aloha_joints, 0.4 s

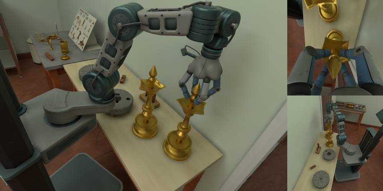R joints 41 36 16 74 -53 90 34, 324 -450 321, -1 0 -100, 53 -85 0, 40, tips 0 -29 158, 30 0 157, 0 30 157, -30 0 157. Torso joints 572. Base. Camera -230 -562 698, 68 41 -61, 58 -81 10
[0.718, 0.621, 0.277, 1.291, -0.920, 1.578, 0.597, 0.25, 0.000, -0.029, 0.158, 0.030, 0.000, 0.157, 0.000, 0.030, 0.157, -0.030, 0.000, 0.157, 0.572, 0.000, 0.000, 0.000]

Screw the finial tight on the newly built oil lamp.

[0.920, 0.365, 0.279, 1.299, -1.131, 1.568, -0.047, 0.25, 0.000, -0.029, 0.158, 0.030, 0.000, 0.157, 0.000, 0.029, 0.157, -0.030, 0.000, 0.158, 0.572, 0.000, 0.000, 0.000]
